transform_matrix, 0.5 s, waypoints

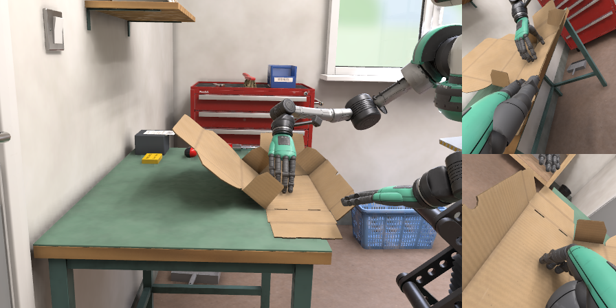R 526 -21 795, 2 3 -100, -1 100 3, 96, tips 15 -10 122, 21 106 124, 4 107 125, -13 107 122, -28 105 102. L 350 338 803, 15 -21 -97, -55 79 -26, 30, tips 56 -104 74, 27 -144 97, 4 -154 102, -17 -145 97, -40 -123 85. Base. Camera 624 1189 1152, 5 -97 -22, -100 -6 2
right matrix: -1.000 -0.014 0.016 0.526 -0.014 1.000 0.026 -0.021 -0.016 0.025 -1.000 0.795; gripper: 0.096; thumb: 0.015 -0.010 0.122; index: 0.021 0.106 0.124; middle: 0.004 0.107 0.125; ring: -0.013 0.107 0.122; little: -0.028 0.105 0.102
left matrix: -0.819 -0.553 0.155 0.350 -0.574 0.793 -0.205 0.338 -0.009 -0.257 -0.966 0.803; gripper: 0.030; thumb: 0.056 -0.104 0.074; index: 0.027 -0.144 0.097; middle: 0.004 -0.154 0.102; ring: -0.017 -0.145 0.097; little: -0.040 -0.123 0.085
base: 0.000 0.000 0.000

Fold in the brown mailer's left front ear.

right matrix: -1.000 -0.017 0.010 0.526 -0.017 1.000 0.021 -0.022 -0.010 0.021 -1.000 0.789; gripper: 0.086; thumb: 0.014 -0.007 0.123; middle: 0.005 0.104 0.126
left matrix: -0.839 -0.523 0.151 0.315 -0.544 0.807 -0.230 0.307 -0.001 -0.275 -0.961 0.746; gripper: 0.029; middle: 0.004 -0.153 0.102
